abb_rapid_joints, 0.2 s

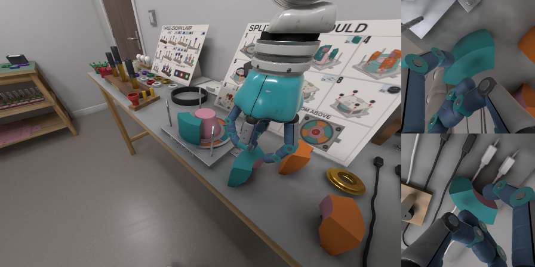R joints 55 116 -127 63 -23 53 -114, 57 -817 97, -1 1 -100, -78 -63 0, 0, tips 0 22 82, 30 0 123, 0 -5 106, -26 0 124. L joints 108 14 -105 97 -75 55 63, 344 -37 87, 0 0 -100, 84 -54 0, 0, tips 0 -23 83, 29 0 123, 0 0 108, -29 0 123. Torso joints 496. Base. Head 11 38. Camera 161 17 252, 77 16 -62, 20 -98 0
T_ROB_R: MoveAbsJ [54.8,115.9,-127.5,62.7,-23.1,53.5,-114.4], vmax, fine, tool0;
T_ROB_R: g_MoveTo 0.0;
T_ROB_R: Set_thumb [0.0,22.1,81.6];
T_ROB_R: Set_index [29.8,0.0,123.0];
T_ROB_R: Set_middle [0.0,-4.7,105.7];
T_ROB_R: Set_ring [-25.6,0.0,123.5];
T_ROB_L: MoveAbsJ [108.4,14.3,-105.4,96.8,-75.2,55.2,63.0], vmax, fine, tool0;
T_ROB_L: g_MoveTo 0.0;
T_ROB_L: Set_thumb [0.0,-22.8,83.5];
T_ROB_L: Set_index [28.6,0.0,123.4];
T_ROB_L: Set_middle [0.0,0.3,108.2];
T_ROB_L: Set_ring [-28.6,0.0,123.4];
Set_torso [495.8];
Set_base [0.0,0.0,0.0];
Set_head [11.4,38.2];

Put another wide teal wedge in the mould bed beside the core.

T_ROB_R: MoveAbsJ [53.3,114.3,-132.8,60.1,-14.3,52.7,-120.9], vmax, fine, tool0;
T_ROB_R: Set_thumb [0.0,23.0,82.5];
T_ROB_R: Set_index [29.9,0.0,122.9];
T_ROB_R: Set_middle [0.0,-10.4,101.8];
T_ROB_R: Set_ring [-25.9,0.0,123.7];
T_ROB_L: Set_thumb [0.0,-23.9,84.8];
T_ROB_L: Set_index [29.1,0.0,123.5];
T_ROB_L: Set_middle [0.0,5.9,104.4];
T_ROB_L: Set_ring [-29.0,0.0,123.5];
